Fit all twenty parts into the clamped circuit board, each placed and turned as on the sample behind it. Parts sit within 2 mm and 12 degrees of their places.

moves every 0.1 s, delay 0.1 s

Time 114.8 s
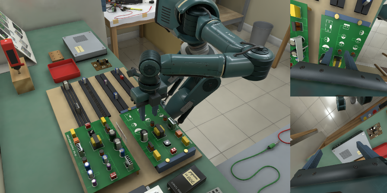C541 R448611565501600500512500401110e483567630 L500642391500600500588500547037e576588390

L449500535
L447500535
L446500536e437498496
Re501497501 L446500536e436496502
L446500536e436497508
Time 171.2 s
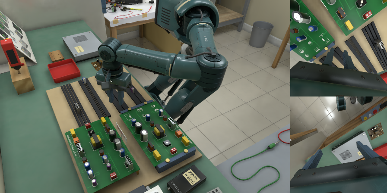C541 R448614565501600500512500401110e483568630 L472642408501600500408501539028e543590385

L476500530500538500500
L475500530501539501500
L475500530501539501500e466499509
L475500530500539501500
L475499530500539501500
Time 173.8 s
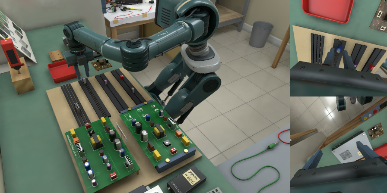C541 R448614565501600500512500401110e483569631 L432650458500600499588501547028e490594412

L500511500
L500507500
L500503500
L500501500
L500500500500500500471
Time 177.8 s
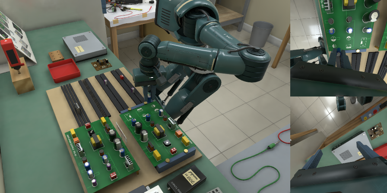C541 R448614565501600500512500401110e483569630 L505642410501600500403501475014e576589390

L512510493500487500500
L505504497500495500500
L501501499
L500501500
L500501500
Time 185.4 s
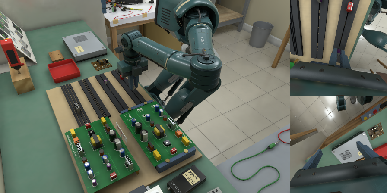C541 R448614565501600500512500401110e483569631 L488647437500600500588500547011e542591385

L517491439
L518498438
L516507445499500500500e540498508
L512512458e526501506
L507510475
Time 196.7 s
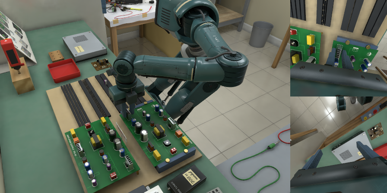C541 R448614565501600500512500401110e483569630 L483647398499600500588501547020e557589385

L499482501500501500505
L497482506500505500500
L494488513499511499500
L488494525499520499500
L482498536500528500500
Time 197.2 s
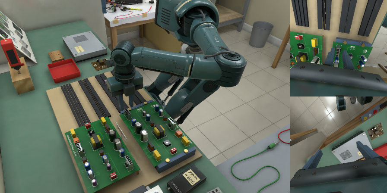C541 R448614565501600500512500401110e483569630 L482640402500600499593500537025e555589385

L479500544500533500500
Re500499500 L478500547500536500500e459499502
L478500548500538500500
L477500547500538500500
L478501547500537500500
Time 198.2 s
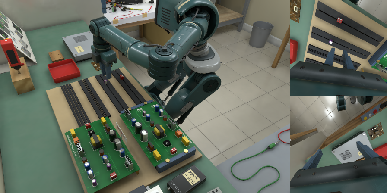C541 R448614565501600500512500401110e483568630 L458642450500600499559499420025e511590395

L493511514500511500500
L497504505500504500500
hold
L500500500
L500500500
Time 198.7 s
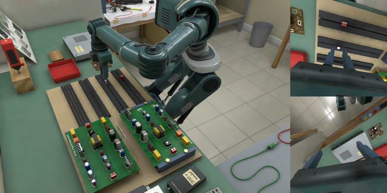C541 R448614565501600500512500401110e483568631 L455645455500600499547499412025e504592399

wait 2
L500506500500501500500
L500512500501502501500
L500517500
L500518500500501500500
L500516500500501500500
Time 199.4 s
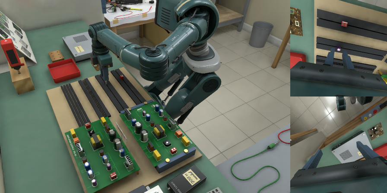C541 R448614565501600500512500401110e483568631 L455649455500600500546500411025e504594399

L500512500
L500508500
L500504500
hold
L500500500
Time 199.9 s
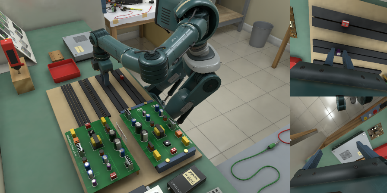C541 R448614565501600500512500401110e483568631 L455656455500600500545500411025e504596399

L500500500500500500475
hold
hold
hold
hold
hold
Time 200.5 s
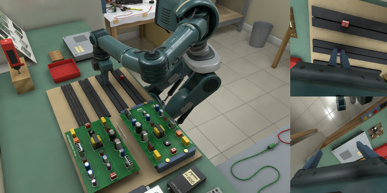C541 R448614565501600500512500401110e483568631 L456656455500600500545500411011e505596399

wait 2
L500494500
L501487499500499500500
L505480496500495500500
L512478491500490499500
L522478482500481500500
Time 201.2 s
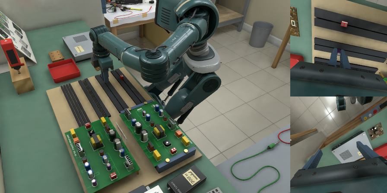C541 R448614565501600500512500401110e483568631 L456651455500600500547500412011e505595398

L532480473500472500500
L538488468500466499500
L541496465500463499500
L543500464500462499500
L543500465500462499500
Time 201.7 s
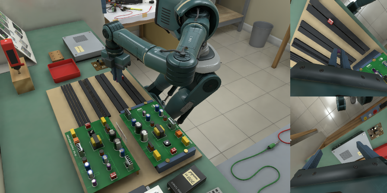C541 R448614565501600500512500401110e483568631 L473643441499600500585501447011e526591388

L543501465500462499500
L542501465500463499500
L541500465500463500500
L539501467499465500500e562497511
L533505473499471500500e550500513
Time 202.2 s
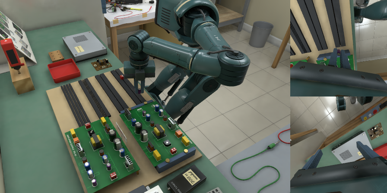C541 R448614565501600500512500401110e484568631 L496643422499600500599501513011e562588386

L524509480500478500500
L513509488500487500500
L506507495500495499500
L501504499
hold
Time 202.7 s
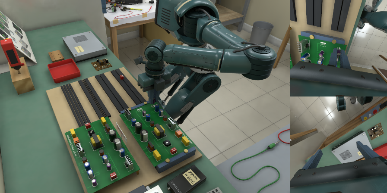C541 R448614565501600500512500401110e484568630 L507646413499600499589501546011e578588391

hold
hold
L500503500
L500506499500501500500
L500506499
L500504500
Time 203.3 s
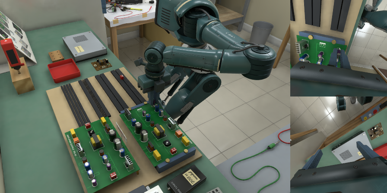C541 R448614565501600500512500401110e483569630 L507648413500600499589500546011e578588391

L499503500
L500503500
hold
hold
hold
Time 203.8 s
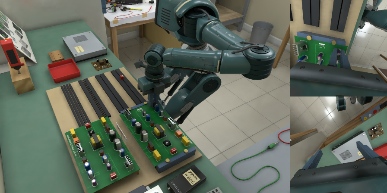C541 R448614565501600500512500401110e483569630 L507650412500600499589500545011e578587391

L500501500
L500502500500500500510
hold
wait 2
L500499500
L500490500
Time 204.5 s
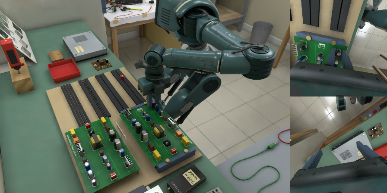C541 R448614565501600500512500401110e483569630 L507650412500600499589500545021e578587391

L499482501500501500508
L496481505500504500500
L492485512500510500500
L485491523500519500500
L479497533500528500500
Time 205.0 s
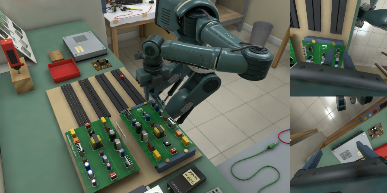C541 R448614565501600500512500401110e483568630 L505642416500600499593501536029e576588390

L475500540500534500500
L473501542500536500500
L472500543500537500500
L472500544500537500500e432503502
L472500543500537500500e433500508
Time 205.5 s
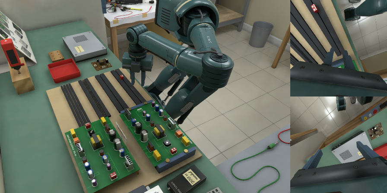C541 R448614565501600500512500401110e483568630 L491642438500600499596500473029e547590385

L472500543500537500500
L472500543501536500500
L473501541501534500500
L479507533501528501500
L485511524500521501500
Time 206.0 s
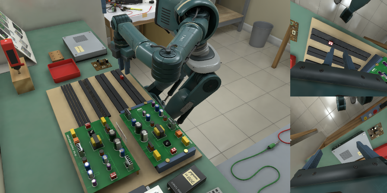C541 R448614565501600500512500401110e483568630 L476643460500600500560499420029e513591393

L492508513500512500500
L496502505
hold
L500500500
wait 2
L500506500
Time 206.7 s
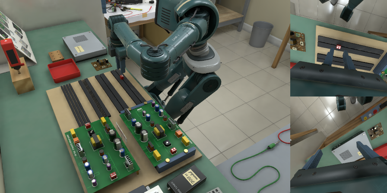C541 R448614565501600500512500401110e483568631 L473645465500600500547500412029e505593398

L500513500501500500500
L500518500501499500500
L500519500
L500517500
L500513500
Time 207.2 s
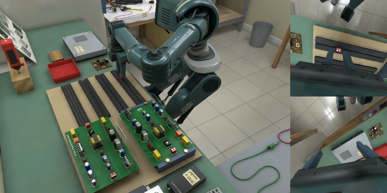C541 R448614565501600500512500401110e483568631 L473652465500600500548500412029e506596398

L500508500
hold
L500501500
L500500500500500501471
hold
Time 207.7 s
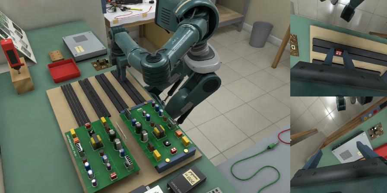C541 R448614565501600500512500401110e483568631 L473656465500600500548500412029e506598398

hold
hold
hold
hold
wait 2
L500494500
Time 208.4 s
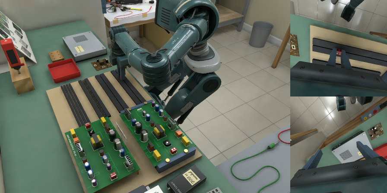C541 R448614565501600500512500401110e483568631 L473656465499600500548501412015e506598398

L501487499500499500500
L502481494500496500500
L505478487500490499500
L509478475500481499500
L513480464500472499500e538486480
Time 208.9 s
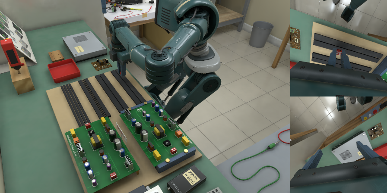C541 R448614565501600500512500401110e483568631 L474648461500600501557501418015e509595396

L516488457500467500500
L517496454499464500500
L517500452499463499500
L517500451500463499500
L518500451500463500500
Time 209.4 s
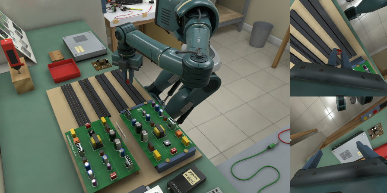C541 R448614565501600500512500401110e484569630 L483643437500600500595500468015e534591386

L518500452499463500500
L517500453499463500500
L515501456500465500500
L513503463500471500500
L510505473500479500500
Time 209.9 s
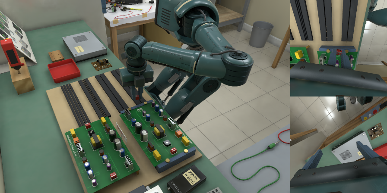C541 R448614565501600500512500401110e484569630 L491643415499600500596501528015e560589386

L505508485499489500500
L502510494499496500500
L500507499
L500503500
hold
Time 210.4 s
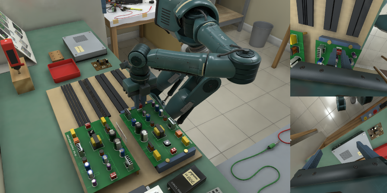C541 R448614565501600500512500401110e484569630 L494647407499600499588501547015e566588387

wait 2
L499501501501500500500
L499503501502500500500
L500504500
L501504499
L501504500
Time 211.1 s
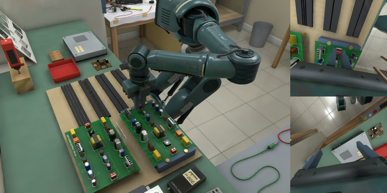C541 R448614565501600500512500401110e483569630 L494648407499600501588500547015e566588387

L500504500
L500504500
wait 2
L500503500
L500501501
hold
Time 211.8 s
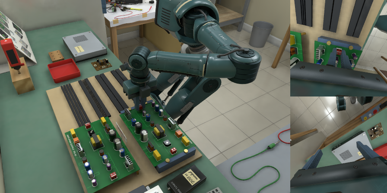C541 R448614565501600500512500401110e483569630 L494649407499600501588500547015e566588387

hold
L499501502
hold
L499501501
L499501501501500500500
L499502501
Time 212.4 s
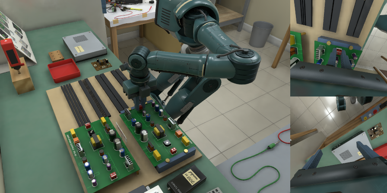C541 R448614565501600500512500401110e484569630 L494649407500600500588500547015e566588387

L500503501
hold
L500504501
hold
hold
L500503500500500499500
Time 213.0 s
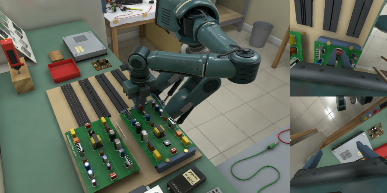C541 R448614565501600500512500401110e483569630 L494649407499600501588500547015e566588387

L501501499499500499500
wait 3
L500500499
hold
hold
L499501499
hold
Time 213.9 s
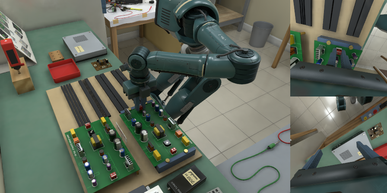C541 R448614565501600500512500401110e484569630 L494649407500600500588500547015e566588387

L499500500
hold
L499500501
hold
L500501501
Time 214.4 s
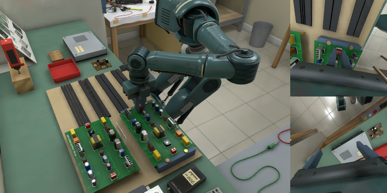C541 R448614565501600500512500401110e483569630 L494649407500600500588500547015e566588387

hold
L501501500
L501500500
hold
L500501500
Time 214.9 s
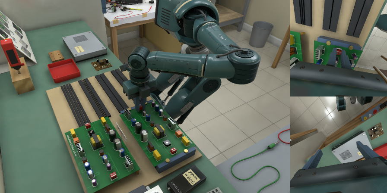C541 R448614565501600500512500401110e483569630 L494649407500600500588500547015e566588387

L499502499
L500502499
L500501500
hold
hold
L500501500
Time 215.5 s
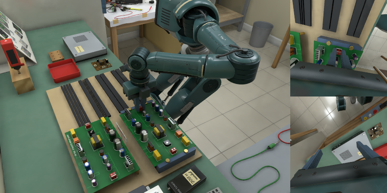C541 R448614565501600500512500401110e483569630 L494650407500600500588500547015e566588387

L500502500500500500510
L500502500
hold
hold
L500498500
L500489500
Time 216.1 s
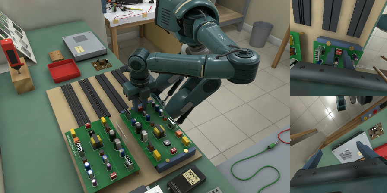C541 R448614565501600500512500401110e483569630 L494650407500600500588500547025e566588387

L500477500500500500540
L501468498500500500540
L501464495500500500540
L502464492500500500540
L502466489500500500540
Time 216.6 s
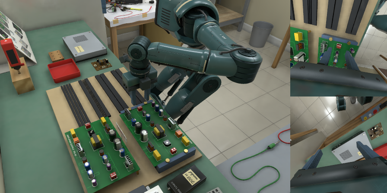C541 R448614565501600500512500401110e483569630 L494638406500600500588500547048e567588387

L503469487500500500540
L503472485500500500540
L503476485500500499535
Re500500501 L503479485e496504499
L502482487499500500500
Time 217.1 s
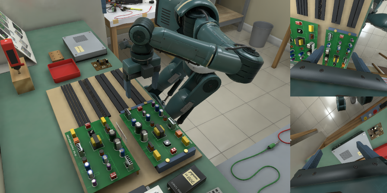C541 R448614565501600500512500401110e483569630 L496622399500600500588500547093e567588387

L502485489
L502491492
L501495495
L500498498
hold
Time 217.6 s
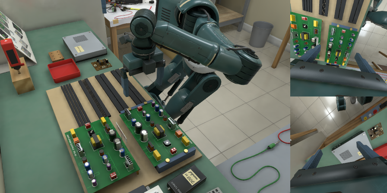C541 R448614565501600500512500401110e483569631 L497615394500600500588500547110e566589387

L500500500
hold
hold
hold
hold
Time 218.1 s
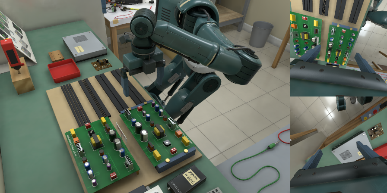C541 R448614565501600500512500401110e483569631 L497615394500600500588500547110e566589387

hold
hold
hold
hold
hold
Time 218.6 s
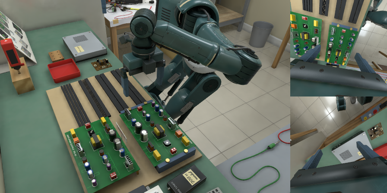C541 R448614565501600500512500401110e483569631 L497615394500600500588500547110e566589387

done
